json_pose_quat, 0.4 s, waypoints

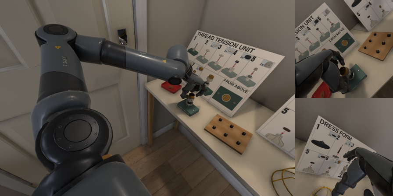R 592 -162 228, 0 0 -100, 88 -48 0, 96, tips 17 -13 122, 29 106 123, 6 107 125, -18 107 121. L 549 259 79, -3 -1 -100, -95 32 2, 21, tips 17 -21 107, 26 -72 109, 6 -44 75, -13 -40 67. Camera 105 63 470, 49 55 -67, 75 -66 0
{"right": {"position": [0.592, -0.162, 0.228], "rotation": [0.002, -0.861, -0.509, -0.002], "gripper": 0.096, "thumb": [0.017, -0.013, 0.122], "index": [0.029, 0.106, 0.123], "middle": [0.006, 0.107, 0.125], "ring": [-0.018, 0.107, 0.121]}, "left": {"position": [0.549, 0.259, 0.079], "rotation": [0.014, 0.584, -0.811, -0.003], "gripper": 0.021, "thumb": [0.017, -0.021, 0.107], "index": [0.026, -0.072, 0.109], "middle": [0.006, -0.044, 0.075], "ring": [-0.013, -0.040, 0.067]}}

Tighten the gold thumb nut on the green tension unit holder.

{"right": {"position": [0.592, -0.162, 0.227]}, "left": {"position": [0.547, 0.260, 0.079], "rotation": [0.009, 0.854, -0.520, -0.003], "gripper": 0.016, "thumb": [0.017, -0.024, 0.107], "index": [0.026, -0.069, 0.109], "middle": [0.006, -0.043, 0.074], "ring": [-0.013, -0.040, 0.066]}}
